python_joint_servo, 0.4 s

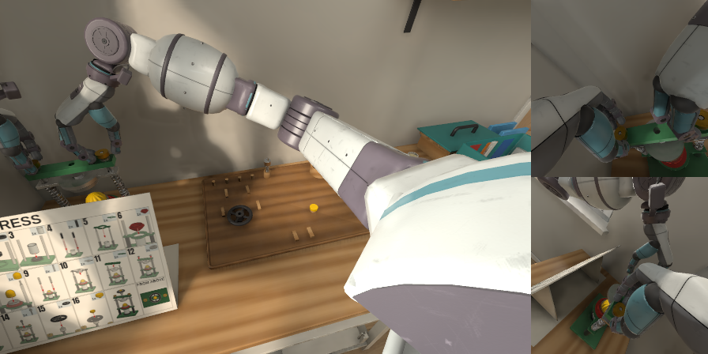R joints 93 44 -49 89 89 -80 -27, 796 -198 297, 1 -1 -100, 43 90 0, 33, tips 22 31 154, 34 85 155, 9 85 154. L joints 98 14 -56 80 43 -85 36, 886 -72 298, -1 0 -100, -96 27 0, 33, tips 22 -31 153, 34 -85 154, 9 -84 154. Torso joints 453. Base. Head -52 42. Camera 181 -66 638, 46 -59 -66, -79 -62 0
right.servo_j([1.622, 0.764, -0.859, 1.558, 1.547, -1.402, -0.472])
right.gripper.move(0.033)
right.move_thumb(0.022, 0.031, 0.154)
right.move_index(0.034, 0.085, 0.155)
right.move_middle(0.009, 0.085, 0.154)
left.servo_j([1.710, 0.242, -0.974, 1.397, 0.753, -1.484, 0.630])
left.gripper.move(0.033)
left.move_thumb(0.022, -0.031, 0.153)
left.move_index(0.034, -0.085, 0.154)
left.move_middle(0.009, -0.084, 0.154)
torso.move(0.453)
base.move(0.000, 0.000, 0.000)
head.move(-0.907, 0.726)

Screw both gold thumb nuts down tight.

right.servo_j([1.663, 0.690, -0.865, 1.394, 1.718, -1.566, -0.882])
right.gripper.move(0.020)
right.move_thumb(0.022, 0.041, 0.153)
right.move_index(0.034, 0.076, 0.155)
left.servo_j([1.722, 0.181, -1.003, 1.385, 0.569, -1.668, 0.986])
left.gripper.move(0.023)
left.move_thumb(0.022, -0.033, 0.153)
left.move_index(0.034, -0.078, 0.154)
left.move_middle(0.009, -0.076, 0.154)
